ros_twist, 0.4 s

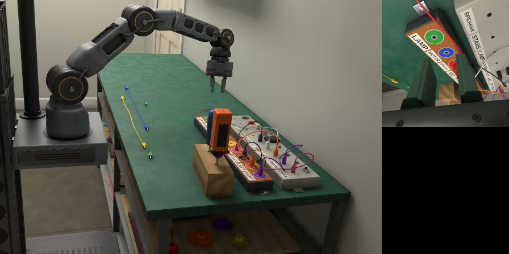R 602 65 141, -9 -29 -95, 96 -27 -1, 28. Base. Camera 41 -1372 576, 29 89 -36, 96 -28 8

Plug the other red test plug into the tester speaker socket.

twist: {linear: {x: 0.047, y: 0.125, z: -0.032}, angular: {x: -0.67, y: 0.04, z: 0.94}}
gripper: {position: 0.028}
cmd_vel: {linear: {x: 0.000, y: 0.000}, angular: {z: 0.000}}
